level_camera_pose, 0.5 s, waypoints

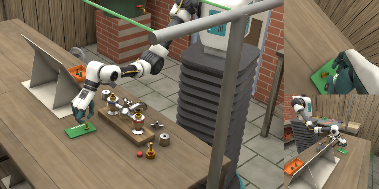R -221 900 1285, 0 100 0, -56 0 -83, 10, tips 17 29 106, 18 65 108, 7 43 74, -10 40 66, -21 39 60. Base. Camera 949, 1 51 86, 100 -2 0
R445725571500600500444500417010t500500500i500500500m500500500r500500500l500500500 B500500500

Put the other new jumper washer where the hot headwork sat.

R445731571500600500444500417011m500500499
